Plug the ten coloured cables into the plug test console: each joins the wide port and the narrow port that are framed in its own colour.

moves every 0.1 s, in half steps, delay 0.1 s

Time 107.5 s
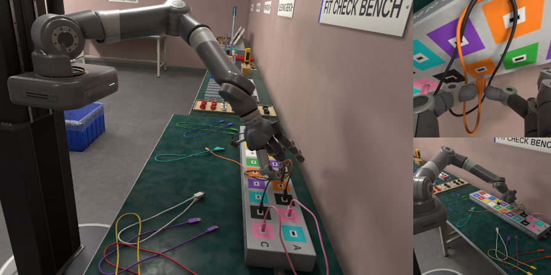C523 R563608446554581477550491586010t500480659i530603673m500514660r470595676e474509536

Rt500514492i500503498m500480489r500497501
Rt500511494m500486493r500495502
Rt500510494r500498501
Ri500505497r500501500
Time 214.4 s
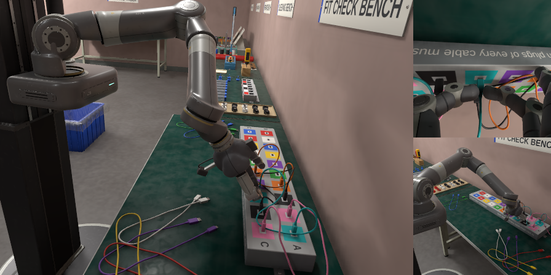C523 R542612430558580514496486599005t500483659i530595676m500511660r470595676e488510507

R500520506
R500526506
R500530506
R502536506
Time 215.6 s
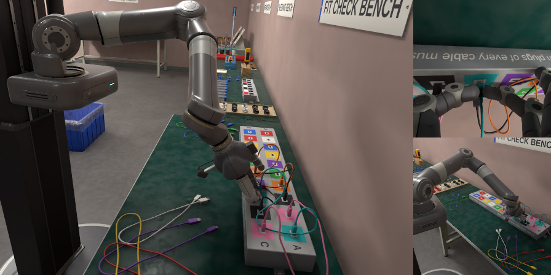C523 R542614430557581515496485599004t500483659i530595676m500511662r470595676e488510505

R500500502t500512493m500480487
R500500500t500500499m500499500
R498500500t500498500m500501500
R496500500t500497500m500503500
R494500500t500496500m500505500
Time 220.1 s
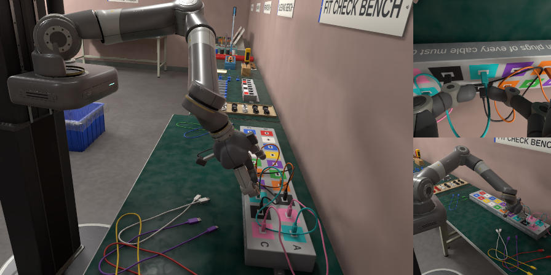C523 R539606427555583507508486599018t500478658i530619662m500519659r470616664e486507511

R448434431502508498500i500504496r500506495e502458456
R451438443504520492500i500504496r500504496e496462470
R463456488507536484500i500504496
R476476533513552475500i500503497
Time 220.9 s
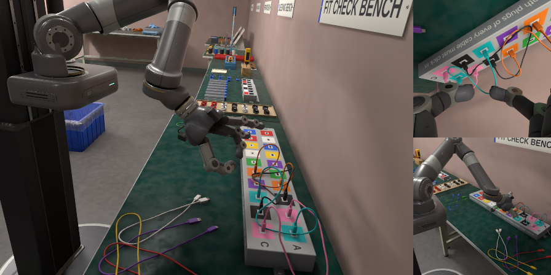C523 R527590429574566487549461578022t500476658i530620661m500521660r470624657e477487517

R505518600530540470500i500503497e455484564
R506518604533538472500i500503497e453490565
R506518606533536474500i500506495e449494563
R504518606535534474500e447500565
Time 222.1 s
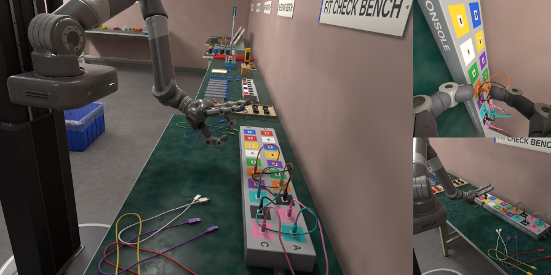C523 R527601503584541464531410468022t500476658i530624657m500521660r470625657e440483557

R502518608541528484500
R504518610543528484500
R508518608543528486500
R508520608541528488500
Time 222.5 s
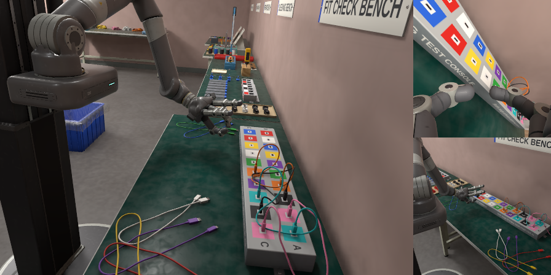C523 R528605524581543460512421439022t500476658i530624657m500521660r470625657e434484560

R508520608541530488500
R510520608541530488500
R512520608540530490500
R510520606540530492500
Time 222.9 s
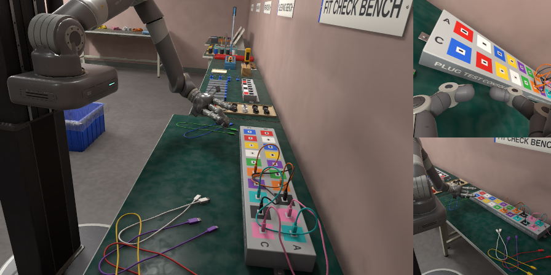C523 R530610549576549457488445417022t500476658i530624657m500521660r470625657e433488562

R510520608542530492500
R510522606540532494500
R509522602536532496500
R509524592532528496500
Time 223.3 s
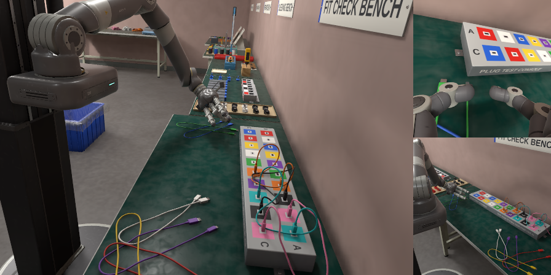C523 R531615573567558454463472411022t500476658i530624657m500521660r470625657e438496563

R508526572522518499500
R505526548512508499500e528544497
R503516524
hold
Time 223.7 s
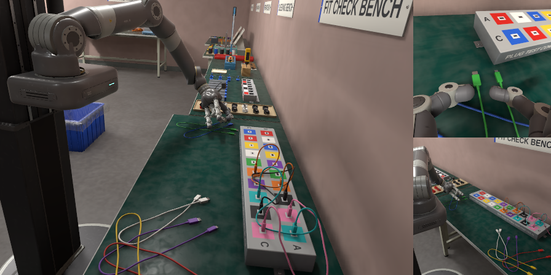C523 R532621587562564454451485414022t500476658i530624657m500521660r470625657e444508563

hold
hold
hold
R500500500
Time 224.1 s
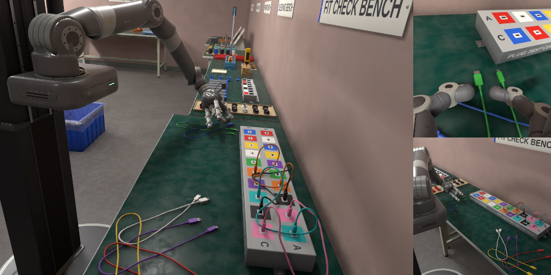C523 R533621587563564455452485413022t500476658i530624657m500521660r470625657e444508563

hold
R500498500
hold
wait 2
R510506491502498500500
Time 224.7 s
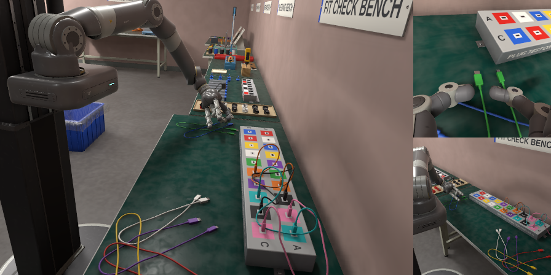C523 R533620587563564455452485413022t500476658i530624657m500521660r470625657e444508563

R519514485502494502500
R521518485502490504500
R517520487502490504500
R512518491502492502500
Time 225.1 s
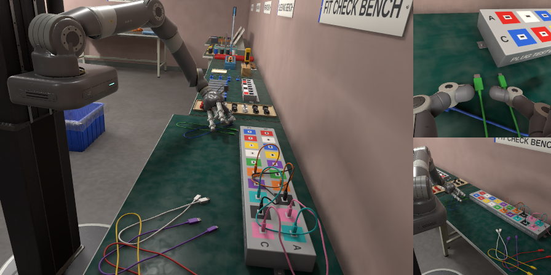C523 R536624585564565459457486411022t500476658i530624657m500521660r470625657e447508561

R506520494
R502516498502498500500
R500512500
hold
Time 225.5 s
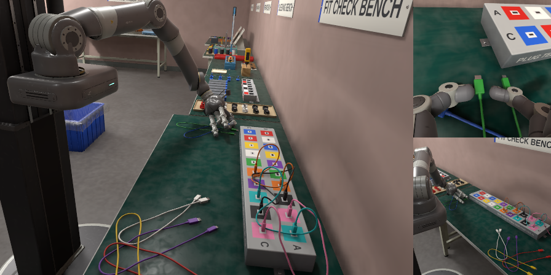C523 R538627584564566462460487409022t500476658i530624657m500521660r470625657e448509561

hold
hold
Rt500504500m500496500
Rt500505500m500495500
Rm500495500
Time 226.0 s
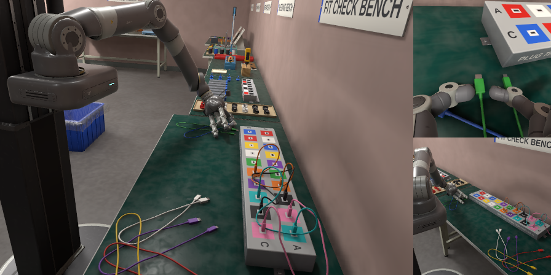C523 R538628584565566462460487409019t500477658i530624657m500520660r470625657e448509561

Rt500504500m500495500
Rt500503500m500495500
Rt500503500m500495500
Rt500499500m500499500
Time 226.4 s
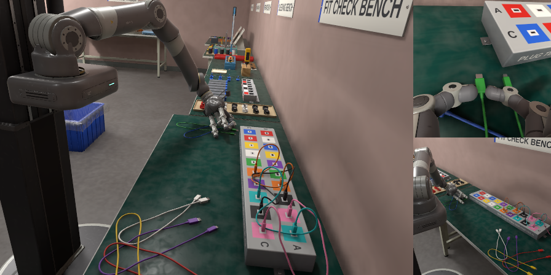C523 R538628584564566462460487409010t500481658i530624657m500514660r470625657e448509561

Rt500501499i500499500m500497498r500499501
Rt500502497i500495504m500495496r500495504
Rt500503498i500492506r500491507
R500500500i500492506m500496498r500492507
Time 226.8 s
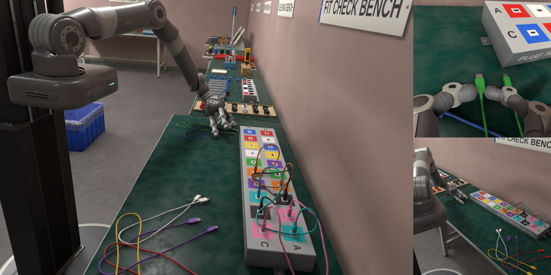C523 R538628584564566462460487409009t500481658i530620661m500514660r470621660e448509561

Ri500492506r500492506
Rt500504498i500492505m500495498r500492506
Ri500492505m500494497
Rt500505498i500492505m500493497r500492506
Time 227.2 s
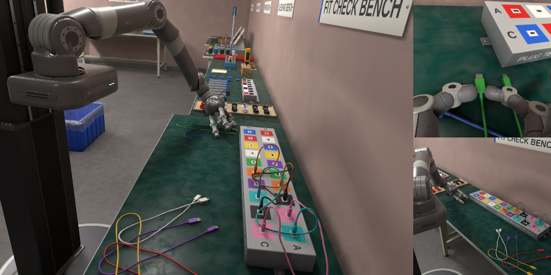C523 R538628584564566461460486409009t500481658i530611667m500514660r470618663e448509561

R500496500t500507497i500493504m500490495
R500466500m500489494r500492506
R498430498500498500500t500508496i500499501m500488494
R490398493498494504500i500502499m500487493r500498501
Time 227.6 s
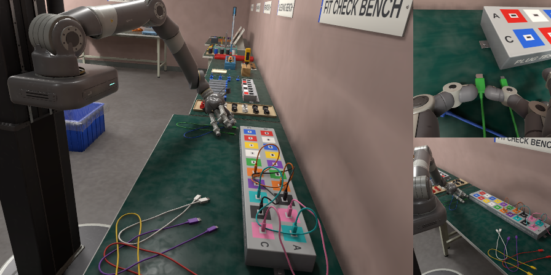C523 R538623584564566462460486409009t500481658i530604671m500514660r470611668e447507561

R475386483495490510500t500509495
R448400465491484519500t500510495m500486493r500499500
R421426446487480525500t500510494m500485492r500498501e471380447
R404452435487476525500r500497502
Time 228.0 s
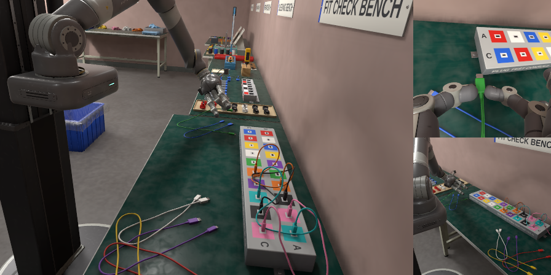C523 R529601578561571465472478406009t500481659i530606670m500514660r470609669e444482553

R392472432487474525500t500511494m500484491r500497502
R388484428485472527500t500511493i500499501m500483490
R390488430484468529500
R392490430484462529500t500512492i500498502m500482489r500498501
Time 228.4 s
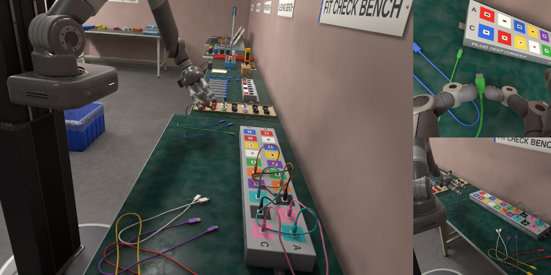C523 R502594561553580472503465406009t500481659i530606670m500514660r470606671e435456537

R398492429484458531500
R426494426482450531500t500513492i500497502m500480488r500497502
R464496420480444531500
R505500408482444529500t500514491m500479487r500497502
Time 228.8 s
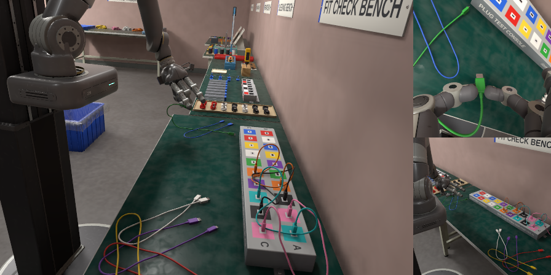C523 R486593547546586478540458418009t500481659i530604672m500514660r470604672e431447525

R539502396485446525500
R552502387487450521500t500515490i500498501m500478486
R552502381489454517500
R545500375491458511500t500516490i500497501m500476485r500498501
